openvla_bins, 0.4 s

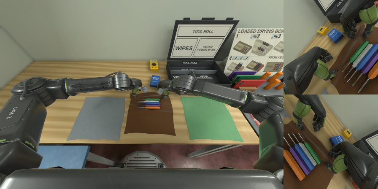R 124 -1 621, -1 59 81, -36 -75 55, 26, tips 15 28 124, 21 68 125, 4 69 125, -13 64 122, -28 66 110. L -29 -12 629, 2 59 81, -38 76 -54, 40, tips 15 -22 124, 21 -76 126, 4 -77 125, -13 -76 122, -28 -78 110. Base. Head 0 52. Camera 504, 0 -61 -79

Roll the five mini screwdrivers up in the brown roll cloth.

127 126 125 128 128 128 71 128 128 128 128 128 128 128 127 128 128 127 128 128 127 128 129 125 126 128 128 128 147 128 132 128 128 128 128 128 128 128 128 128 128 128 128 128 128 128 128 128 128
